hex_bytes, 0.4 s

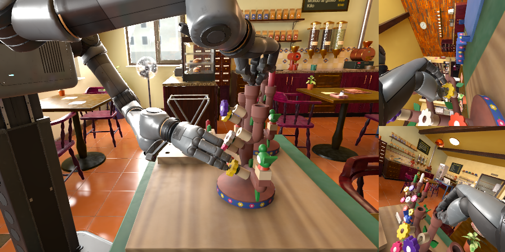R 147 52 497, 22 83 51, 77 -47 43, 0, tips 15 41 121, 24 52 125, 6 52 123, -14 43 56. L 70 231 430, 87 48 -11, -12 43 90, 10, tips 17 -34 123, 25 -60 125, 6 -60 124, -13 -40 67. Base. Camera 369, -1 31 95, 100 2 0

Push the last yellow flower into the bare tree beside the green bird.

7FC7FE7FD800800800FFF8008008008008008008007F48018017FA81B8147FB830800800800E518008008008008008008008008008008008007FD8007FD
